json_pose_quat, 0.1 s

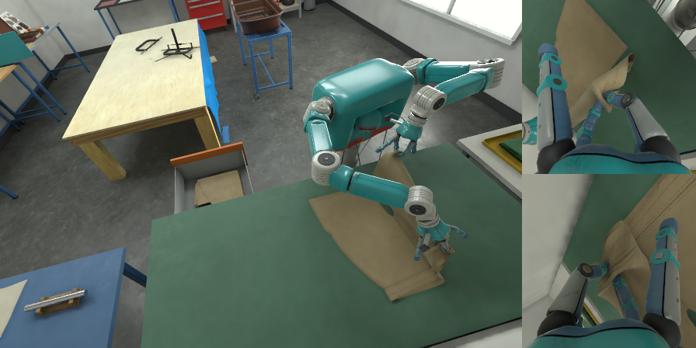R 686 -222 378, 52 29 -81, -84 33 -42, 1, tips 0 -6 123, 84 0 118, 0 8 122, -75 0 122. L 355 -116 480, 2 -31 -95, -96 25 -11, 1, tips 0 -1 121, 85 0 118, 0 -15 122, -83 0 119. Base. Camera 760 -804 1190, -62 20 -76, 44 89 -12
{"right": {"position": [0.686, -0.222, 0.378], "rotation": [0.307, -0.577, 0.756, -0.046], "gripper": 0.001, "thumb": [0.000, -0.006, 0.123], "index": [0.084, 0.000, 0.118], "middle": [0.000, 0.008, 0.122], "ring": [-0.075, 0.000, 0.122]}, "left": {"position": [0.355, -0.116, 0.480], "rotation": [0.087, 0.596, -0.787, 0.133], "gripper": 0.001, "thumb": [0.000, -0.001, 0.121], "index": [0.085, 0.000, 0.118], "middle": [0.000, -0.015, 0.122], "ring": [-0.083, 0.000, 0.119]}, "base": [0.000, 0.000, 0.000]}

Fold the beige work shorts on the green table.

{"right": {"position": [0.692, -0.197, 0.378], "rotation": [0.308, -0.593, 0.743, -0.039], "gripper": 0.000, "thumb": [0.000, 0.019, 0.105], "index": [0.085, 0.000, 0.118], "middle": [0.000, -0.024, 0.095]}, "left": {"position": [0.357, -0.104, 0.479], "rotation": [0.085, 0.613, -0.774, 0.135], "gripper": 0.000, "thumb": [0.000, -0.021, 0.104], "middle": [0.000, 0.017, 0.099], "ring": [-0.085, 0.000, 0.117]}, "base": [0.003, 0.002, -0.037]}
